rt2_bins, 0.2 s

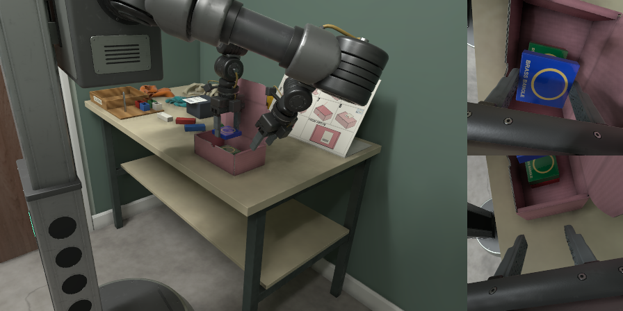R 438 -162 122, -6 53 -85, 99 12 0, 56. L 432 15 105, 0 0 -100, 99 11 0, 70. Base. Camera -177 -891 521, 52 74 -42, 83 -56 3

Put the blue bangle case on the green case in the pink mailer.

0 128 128 128 128 128 128 126 128 128 101 128 128 128 102 128 128 128
